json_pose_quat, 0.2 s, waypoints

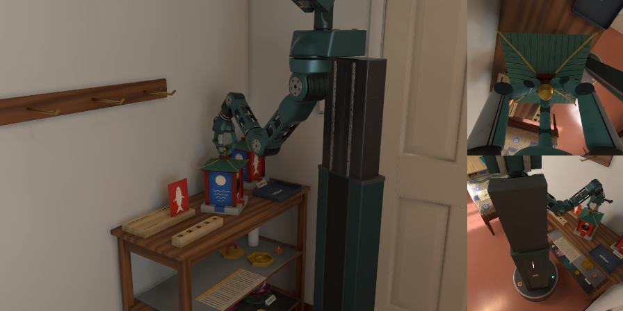R 113 -533 254, 0 0 -100, -29 96 0, 20, tips 0 -18 151, 16 9 151, -16 9 151. Base. Camera 1048 1234 782, -47 -84 -26, -87 49 -1
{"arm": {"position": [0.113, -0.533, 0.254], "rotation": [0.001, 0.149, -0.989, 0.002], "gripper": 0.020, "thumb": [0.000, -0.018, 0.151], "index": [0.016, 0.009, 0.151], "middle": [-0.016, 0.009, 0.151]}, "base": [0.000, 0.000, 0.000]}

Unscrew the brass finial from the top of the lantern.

{"arm": {"position": [0.113, -0.532, 0.254], "rotation": [0.000, 0.219, -0.976, 0.002], "gripper": 0.005, "thumb": [0.000, -0.008, 0.145], "index": [0.000, -0.001, 0.142], "middle": [-0.001, 0.001, 0.142]}}
